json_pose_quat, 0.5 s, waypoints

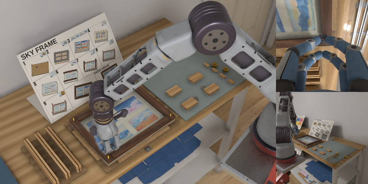R 717 421 890, 0 -1 -100, -98 20 0, 8, tips 19 -9 147, 18 15 147, -18 7 146, -18 -5 146. Base. Camera 155 914 1919, 45 -53 -72, -76 -65 0
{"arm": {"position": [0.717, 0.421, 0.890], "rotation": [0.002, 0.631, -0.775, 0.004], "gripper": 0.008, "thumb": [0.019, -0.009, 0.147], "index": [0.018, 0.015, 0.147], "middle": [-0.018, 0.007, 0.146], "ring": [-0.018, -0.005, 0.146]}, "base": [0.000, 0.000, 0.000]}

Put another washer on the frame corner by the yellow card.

{"arm": {"position": [0.712, 0.464, 0.892], "rotation": [-0.001, 0.632, -0.775, -0.001], "gripper": 0.000, "thumb": [0.018, 0.000, 0.143], "index": [0.018, 0.002, 0.142], "middle": [-0.018, -0.003, 0.141], "ring": [-0.018, 0.006, 0.140]}}
